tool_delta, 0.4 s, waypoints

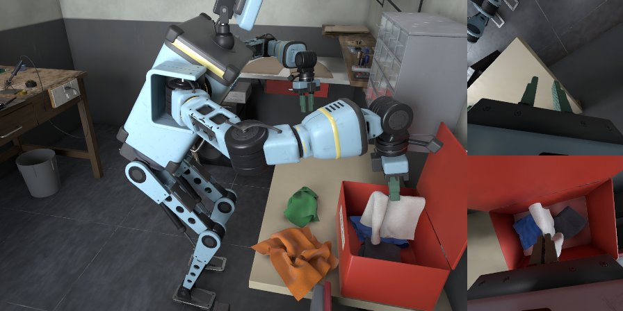R 388 481 673, 25 97 -5, -23 1 -97, 3. L 321 548 1399, 9 97 -23, 89 3 45, 29. Base. Camera 672, 0 49 87, 100 0 0

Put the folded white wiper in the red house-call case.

R497499510500500500497 L500500500500500500500 B500500500
